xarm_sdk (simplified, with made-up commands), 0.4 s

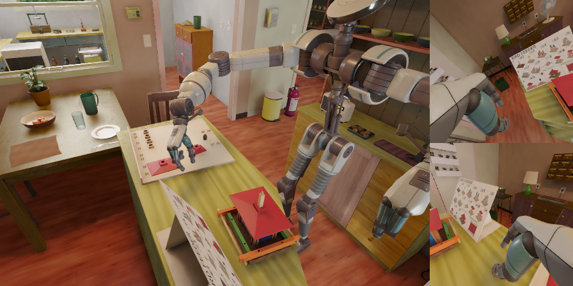R 813 -23 141, -20 41 -89, 89 45 0, 28, tips 22 24 154, 22 91 155, 9 55 92. L 580 633 348, 1 0 -100, -98 -20 0, 15, tips 21 -33 153, 23 -83 155, 8 -54 93. Base. Camera 1108 766 822, -40 -72 -56, -88 47 2
right.set_servo_cartesian([813.0, -23.0, 141.0, 180.0, -27.2, 116.6])
right.set_gripper_position(201)
right.move_thumb(22.0, 24.4, 153.6)
right.move_index(21.7, 91.3, 154.8)
right.move_middle(8.9, 54.6, 92.4)
left.set_servo_cartesian([579.7, 632.6, 347.9, -179.7, -0.2, -78.4])
left.set_gripper_position(107)
left.move_thumb(21.4, -33.0, 153.3)
left.move_index(23.1, -82.9, 155.0)
left.move_middle(8.2, -53.9, 93.1)
base.move(0.0, 0.0, 0.0)

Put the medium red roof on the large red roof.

right.set_servo_cartesian([841.9, -119.0, 115.9, 179.9, -27.0, 101.2])
right.set_gripper_position(203)
right.move_thumb(21.9, 24.6, 153.6)
right.move_index(21.6, 91.0, 154.8)
right.move_middle(8.9, 54.3, 91.9)
left.set_servo_cartesian([579.6, 632.6, 347.4, -179.8, -0.2, -78.4])
left.set_gripper_position(104)
left.move_thumb(21.3, -33.4, 153.3)
left.move_index(22.8, -81.9, 154.9)
left.move_middle(8.1, -54.0, 93.3)
base.move(-0.1, 0.0, 0.0)
